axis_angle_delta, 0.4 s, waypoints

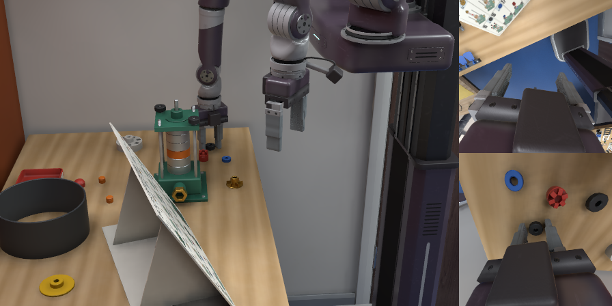R 377 -265 17, 0 0 -100, 95 31 0, 39. L 259 332 315, 0 0 -100, -57 -82 0, 94. Base. Camera 466 1516 855, -7 -90 -44, -100 8 -1

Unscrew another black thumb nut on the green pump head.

right position: 0.1 0.0 0.6; rotation: 0.42 -0.48 -0.77 0.3; gripper: 4.1
left position: 0.0 0.0 0.0; rotation: -0.81 0.59 0.02 0.1
base: 0.0 0.0 0.0
